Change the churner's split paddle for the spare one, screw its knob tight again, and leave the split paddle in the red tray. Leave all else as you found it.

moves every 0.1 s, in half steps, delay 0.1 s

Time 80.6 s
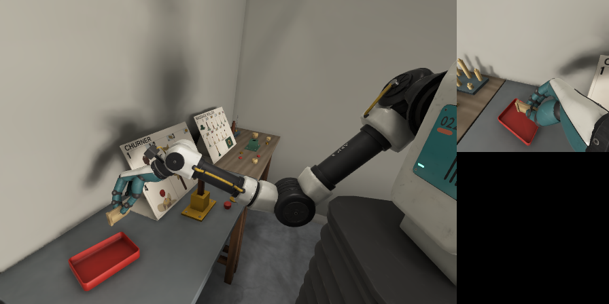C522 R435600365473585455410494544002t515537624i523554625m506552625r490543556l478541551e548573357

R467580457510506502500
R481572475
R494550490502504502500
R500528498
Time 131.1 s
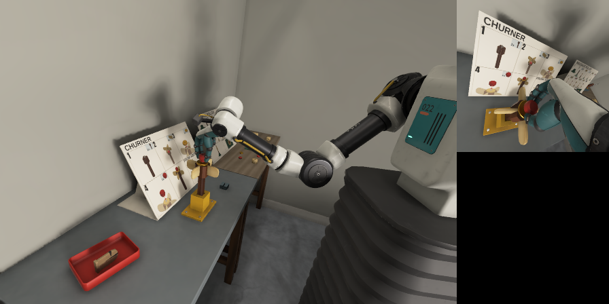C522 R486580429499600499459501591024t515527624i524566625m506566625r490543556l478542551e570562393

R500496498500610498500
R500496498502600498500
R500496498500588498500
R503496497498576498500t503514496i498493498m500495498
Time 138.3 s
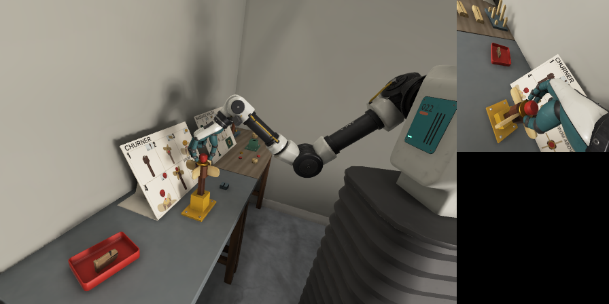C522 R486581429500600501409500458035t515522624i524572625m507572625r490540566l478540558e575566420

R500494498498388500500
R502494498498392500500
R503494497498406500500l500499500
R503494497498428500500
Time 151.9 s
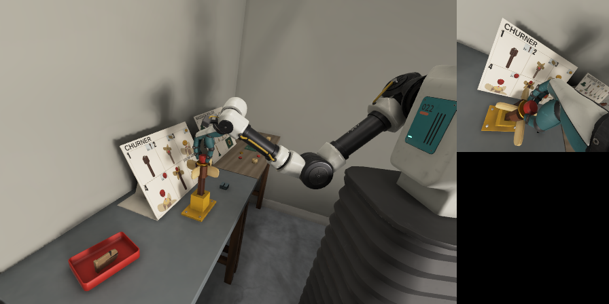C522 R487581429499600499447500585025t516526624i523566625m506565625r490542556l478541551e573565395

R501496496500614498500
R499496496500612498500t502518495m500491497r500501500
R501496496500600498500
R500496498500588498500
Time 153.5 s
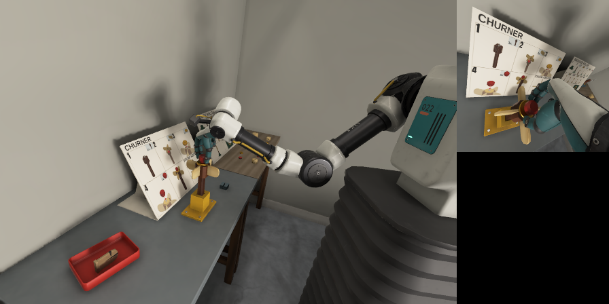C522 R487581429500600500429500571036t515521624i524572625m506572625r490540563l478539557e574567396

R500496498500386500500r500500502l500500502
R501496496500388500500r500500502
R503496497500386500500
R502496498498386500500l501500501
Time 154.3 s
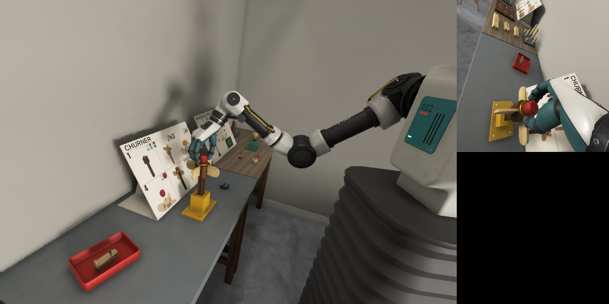C522 R486581429500600501434501425036t515521624i524572625m506572625r490540566l479539560e571559426

R502494498498408500500
R503494497498428500500
R503494497500442500500
R502496498500446500500
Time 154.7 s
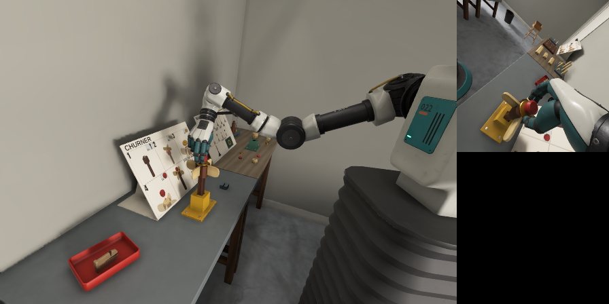C522 R486581429500600500484500401036t515521624i524572625m506572625r490540566l479539560e560544426

R502496498500456500500t500505500i500496500m500495500
R505494497
R505494497502496500500t500505500i500496500m500495500
Rt500505500i500496500m500495500
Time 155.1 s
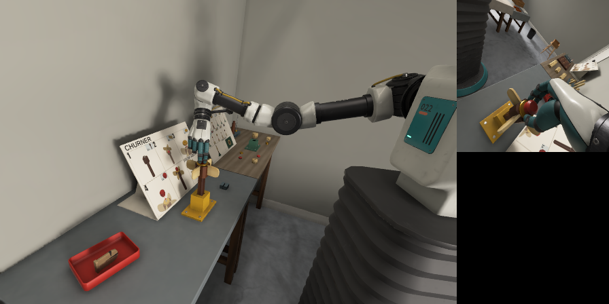C522 R486581429500600500503500400028t515525625i524568625m506568626r490540566l479539560e555535425

Rt500500499i500495500m500499500
Rt501507498i500498499m500497498r500500499l500500499
Rt502514496i499496498m500494497r500500497l500500497
R503496497500504500500t502521495i499493498m500492497
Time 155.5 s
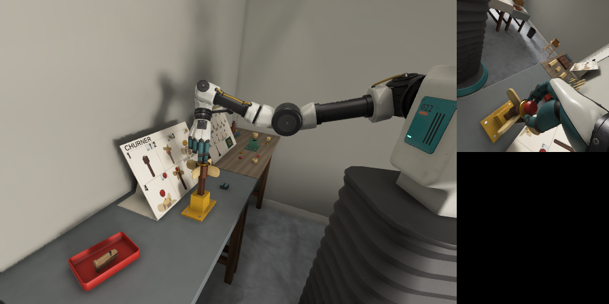C522 R486581430500600500503500400026t515526624i524567625m506566625r490540565l479539558e555535425

R503496497500522500500t502519495i499492498r500500497l501500497
R502496498500542500500m499491497r500500497
R505496497500554500500r500500497l501501498
R505496497500562500500i498491498r500500497l500500498
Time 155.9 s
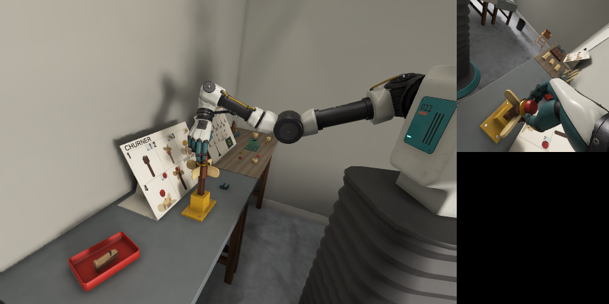C522 R486581430500600500477500403024t514527624i524567625m506566625r490540561l479540555e561546426

R503496497500578500500
R503496497500596500500r500501497l500500498
R503496497500606500500
R503496497500610500500
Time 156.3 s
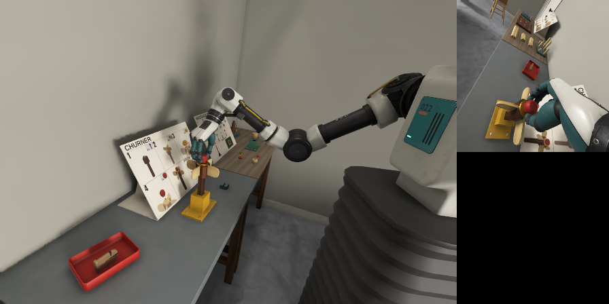C522 R486581430500600500423500436024t514527624i523567625m505566625r490541558l479540553e573562425

R501496496500610500500r499501498l500501499
R501496496500612500500
R501496496502612500500
R501496496502612500500t504517495r500502499l500501499
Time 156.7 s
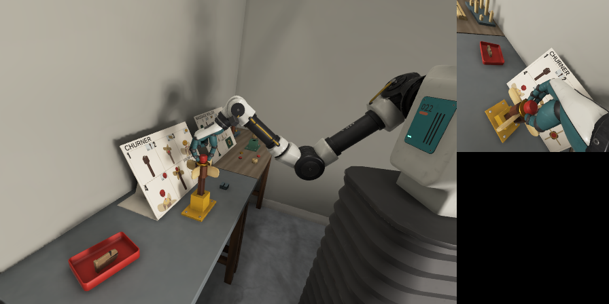C522 R487581430500600499401500512024t514527624i523567625m505566625r490542556l478541552e578570409

R501496496502612498500
R501496496502614498500
R499496496502612498500
R499496496502612498500
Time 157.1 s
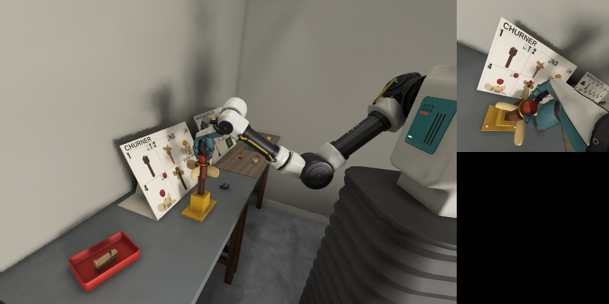C522 R487581429499600499448500586024t515527624i523567625m505566625r490543556l478542551e573565394

R499496496500614498500
R500496498500614498500
R500496498500600498500
R500496498500586498500
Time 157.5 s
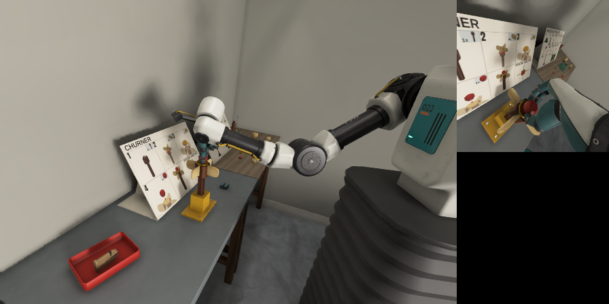C522 R486581429499600500514500599024t515527624i523567625m505566625r490543556l478542551e561551393

R500494498500576498500t501513497i499493498m500494498
R502496498500550498500t501504499i500498499m500498499
R502496498498516498500t501499500i500501500m500501500
R503496497498474498500t501497500i500504500m500503500
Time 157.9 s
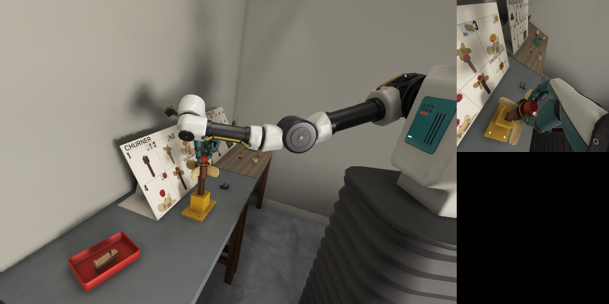C522 R486581429499600500548500588027t514525624i523567625m505567625r490543556l478542551e554539396

R503496497500442500500t501496500i500505500m500504500
R505498497500426500500t501497500i500503500
R505496497502412500500m500503500r500499502l500499501
R503496497502400500500r500498506l501498505
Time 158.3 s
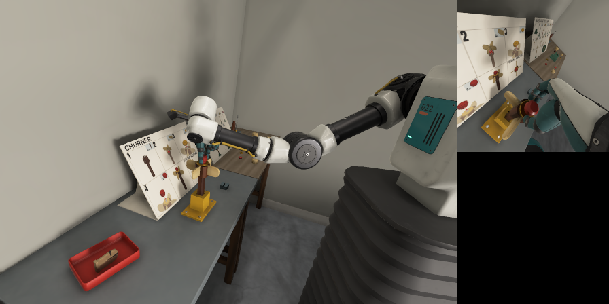C522 R486581429500600500500500600034t515522624i523572625m505571625r490543556l478541551e563554393

R503496497502390500500m501501500r500499504l500499504
R502496498502388500500r500497504l500499503
R502496498502386500500r500498504l500500502
R502496500500386500500
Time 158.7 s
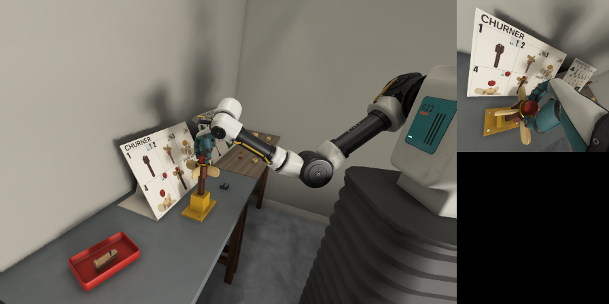C522 R486581429500600500428500570035t515522624i523572625m506572625r490540562l478540556e574567396

R500496498500386500500l501500502
R500496498500386500500r500500502
R501496496500384500500l500500502
R502494498500386500500r500501501l500500502
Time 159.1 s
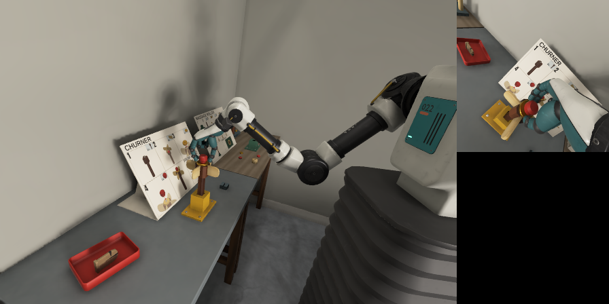C522 R486581429500600501400500495035t515522624i523572625m506572625r490539565l478540558e577569412

R502494498498386500500r500501501
R502496498498386500500
R502496498498390500500
R502494498498396498500
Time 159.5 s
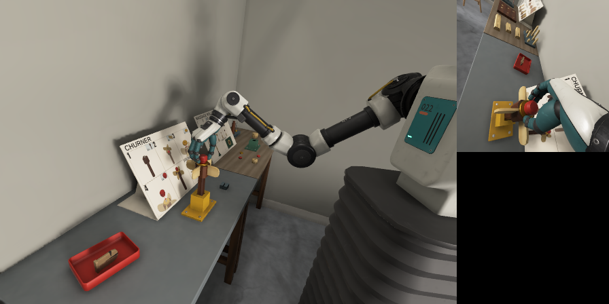C522 R486581429499600501436501424035t515522624i523572625m506572625r490540566l478540559e570559426

R503494497498410498500
R503494497498430500500
R503496497500444500500
R502494498500446500500
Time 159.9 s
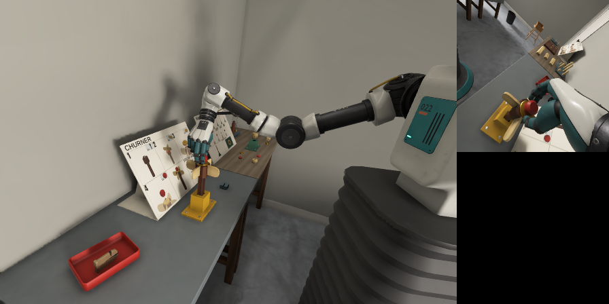C522 R486581429500600500485500401035t515522624i523572625m506572625r490540566l478540559e559543426

R504494499500460500500t500505500i500496500m500495500
hold
Ri500496500m500495500
Rt500499500i500496500m500499500
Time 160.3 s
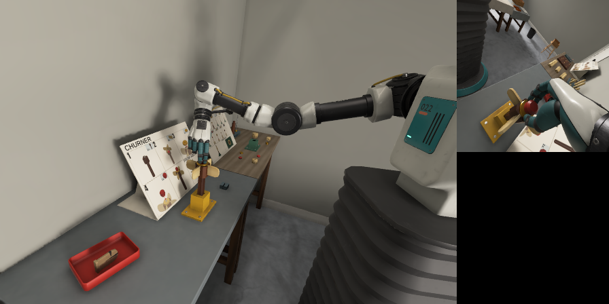C522 R486581430500600500503500400028t515525624i523568625m506568625r490540566l478540559e555535425

Ri500495500
Rt500505499i500499500m500498499
R503496497t501513497i500497499m500494498r500500497l501500498
R503496497500512500500t501512498i500498499m500495499
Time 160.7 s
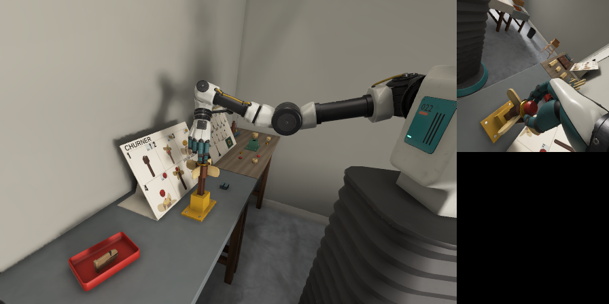C522 R486581429500600500502500400026t515526624i524567626m507567625r490540565l479540558e555535424

R503496497500534500500t501508499m500496499r500500497l501500497
R504496499500550500500t501509498i499496499m499495498r500500497
R505496497500556500500t501510498i499495499m499494498r500500497l500500498
R503496497500570500500t502511498r500500497l500500498
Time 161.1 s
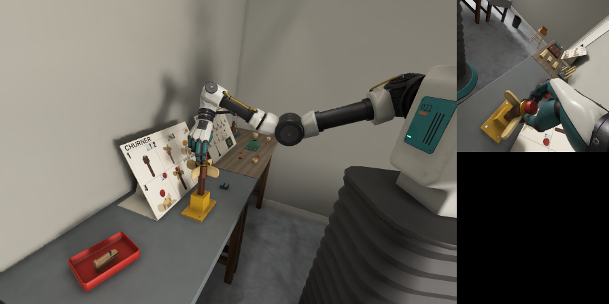C522 R486581430500600500472500404026t514526624i524567625m506567625r490540561l479540556e562548427

R501496496500588500500t502512497i499494498m500492497r500500497l500500498
R503496497500602502500t503514496i499493498l500501498
R503496497500608502500t503515496m500492497r500501497l500501498
R501496496500608500500t503516496i499492498l500501498
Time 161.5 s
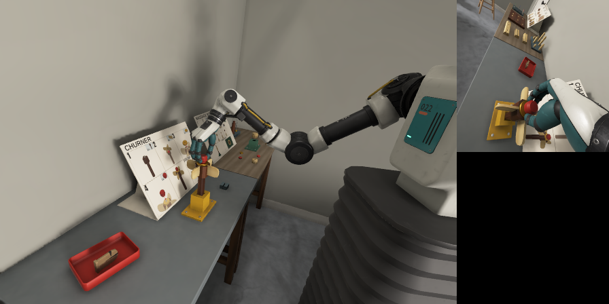C522 R486581430500600500412500453024t514527624i524566625m506566625r490541558l478541553e574564424

R501496496500612500500m500491497l500501498
R501496496500610500500r499501499
R500496498500610500500
R500496498502610498500
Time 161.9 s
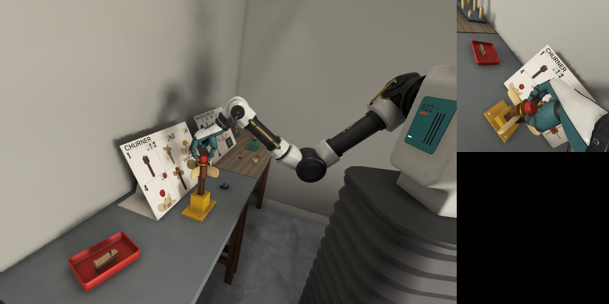C522 R486581429500600499402500520024t512527624i524565625m506566625r490542556l478542551e578570407

R502496498502610498500t507515496i498494498r500502499
R502496498502612498500
R502498498500612498500
R499496496502588498500t510516496i498491498m500494498
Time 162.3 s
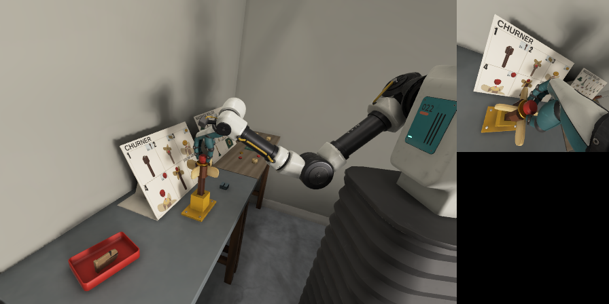C522 R487581430500600499446500584022t511528624i524567625m506563624r490543556l478542551e572565394

R497496493502544498500
hold
R499496496t511516496
hold
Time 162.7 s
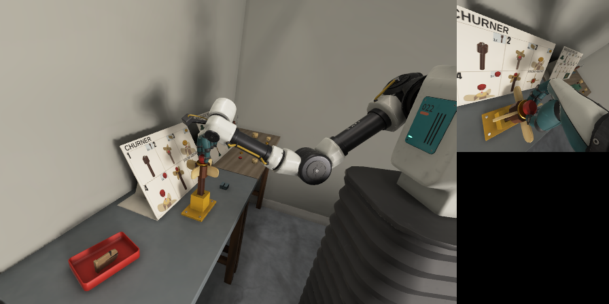C522 R487581430500600501463499593023t511527624i524566625m506564625r490543556l478542551e570562393

Rt506508498i499496499m500497499
Rt499500500i500499500m500499500
Rt500498500i500502500m500502500
Rt501496500i500504500m500504500
Rt503493500i500508500m500509500r500499502l500499501
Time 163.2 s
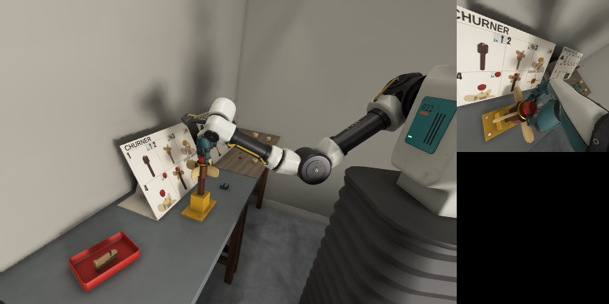C522 R486581429500600501463499593028t510524624i524569625m506566625r490543556l478542551e569561393

Rt504493500i500506500m500510500r500496503l501497503
Rt503497500m500506500r500499505l501498505
Rm500501500r500499503l500499503
R502496498500476500500t501500500m500500501r500501505l500500502
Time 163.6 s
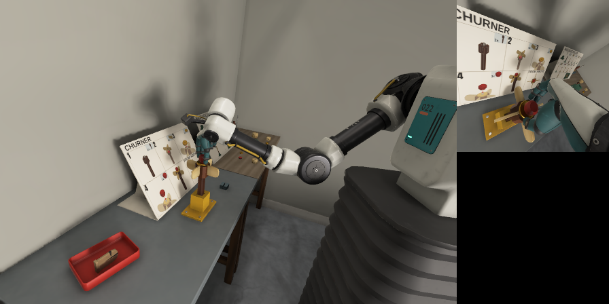C522 R486581429500600500463500593041t514519624i524574625m506575625r490541561l478539555e569561393

R502496498500434500500l500500502
R502498498500402500500
R502496498500392502500r500500502l501500502
R502496498500388502500i500501500m500500499l501500502
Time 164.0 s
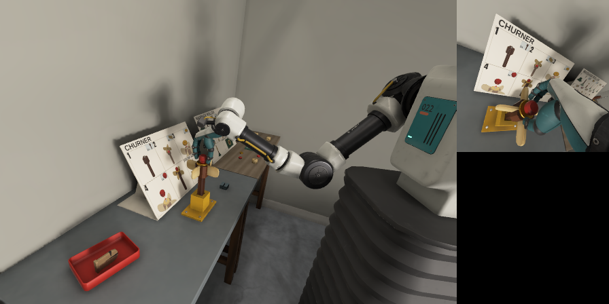C522 R486581429500600500417500556041t515519624i524574625m506575626r490541564l478539558e575568398

R502496498500386500500r500499501
R502486498500412500500t500488501i500512500m500512500r500499501l500500501
R501470496500456502500t500484500i500516500m500516500l500500501
R505454495499486504500
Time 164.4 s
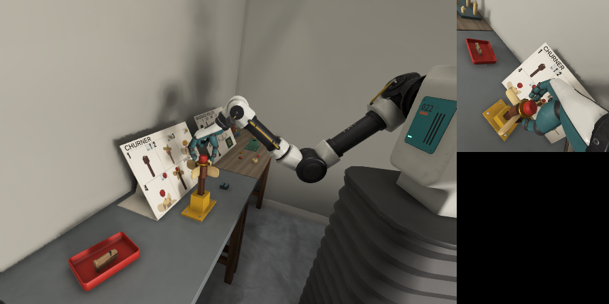C522 R486579430500600501400500500062t515509625i524586626m506585625r490540566l479539559e577569411

R515444495498500510500
R527448498500502518500
R541462499500502529500
R556474498499500539500
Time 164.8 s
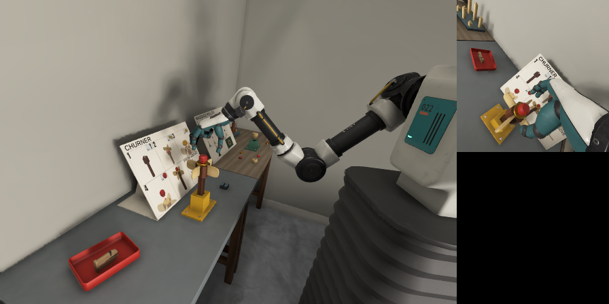C522 R491569429487599500401487500073t515503624i524591625m506591625r490540566l479539560e581572413

R568474497499500547500
R574474499500502551500
R575474497500502553500
R569478495499500551500
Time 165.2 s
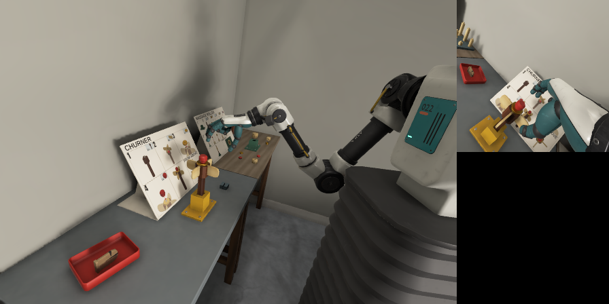C522 R504564430453588501412453500073t515503624i524591625m506591625r490540566l479539560e608584418

R559480495500500543500
R546486496500500535500
R531490497498500526500
R517494496498500516500
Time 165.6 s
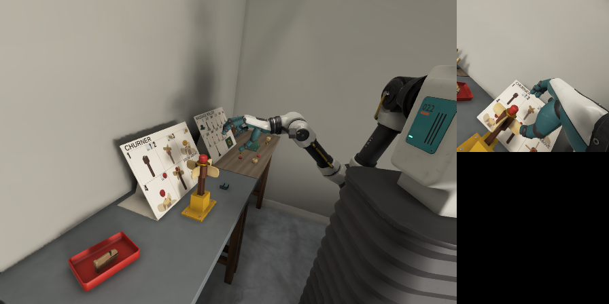C522 R514560429431572500428431501073t515503624i524591625m506591625r490540566l479539560e630586423

R507496497501500506500
hold
hold
hold
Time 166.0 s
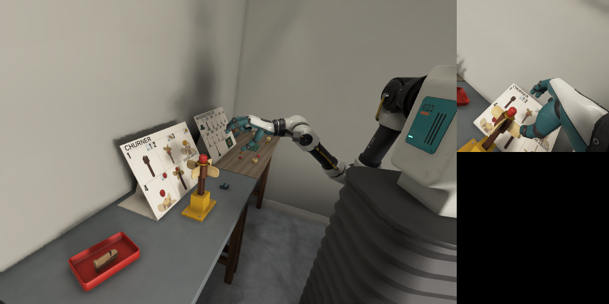C522 R515560429429571500429429500073t515503624i524591625m506591625r490540566l479539560e633585423

hold
hold
R497500497
hold
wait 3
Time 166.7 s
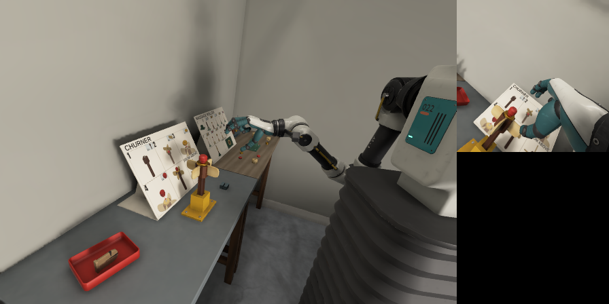C522 R514560429429571501429429500073t515503624i524591625m506591625r490540566l479539560e632585423

hold
hold
hold
hold
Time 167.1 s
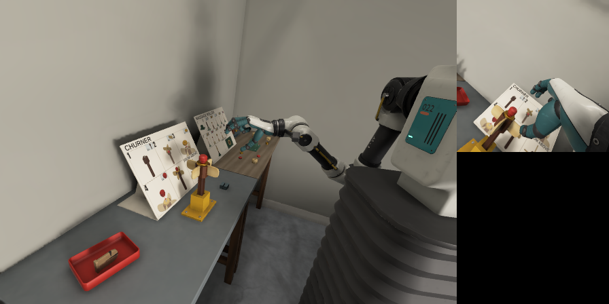C522 R514560429429571501429429500073t515503624i524591625m506591625r490540566l479539560e632585423

hold
hold
hold
hold
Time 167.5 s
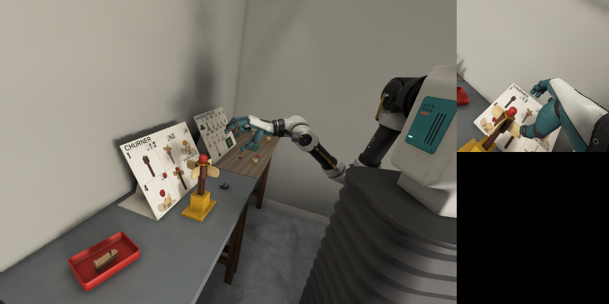C522 R514560429429571501429429500073t515503624i524591625m506591625r490540566l479539560e632585423

done
